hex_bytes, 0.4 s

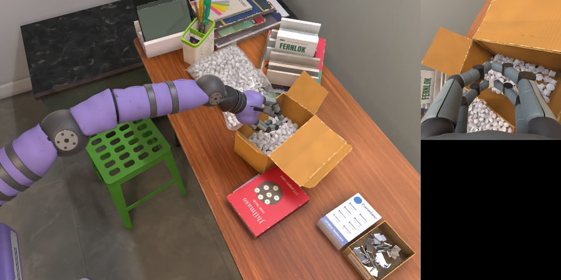R 174 788 591, 73 67 17, -29 52 -80, 0, tips 18 -5 146, 18 8 146, -18 11 147, -18 -10 147. Camera 917, -1 83 55, 100 1 0

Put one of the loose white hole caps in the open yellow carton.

74F87593D8097F77F4FFF800800800800800800800800800800800800
